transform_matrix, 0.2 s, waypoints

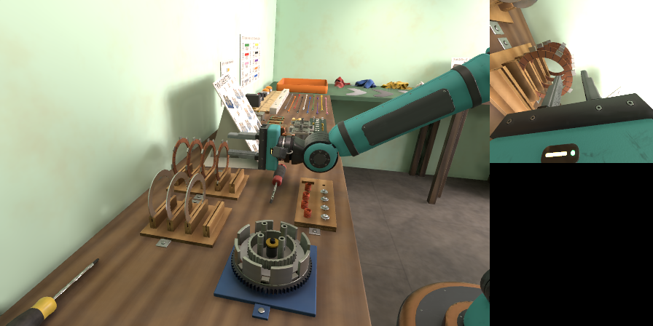R 814 85 119, 99 13 0, 0 0 100, 36. Camera 532 744 371, 32 -86 -39, -93 -36 1
matrix: -0.130 0.000 0.992 0.814 0.992 0.001 0.130 0.085 -0.001 1.000 0.000 0.119; gripper: 0.036

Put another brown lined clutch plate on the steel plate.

matrix: -0.130 0.000 0.992 0.821 0.992 0.002 0.130 0.085 -0.002 1.000 0.000 0.118
